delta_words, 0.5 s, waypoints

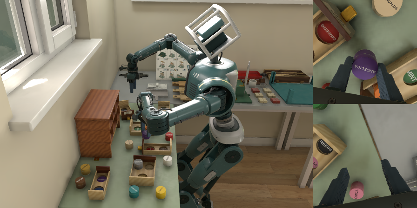R -146 730 1569, -1 100 0, 20 0 98, 56. L -46 790 1149, 0 100 0, -62 0 78, 40. Base. Camera 851, 1 47 88, 100 -1 0

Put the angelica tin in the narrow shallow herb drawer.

R right 0 L left 28 up 58 near 73 ccw 2 close 9
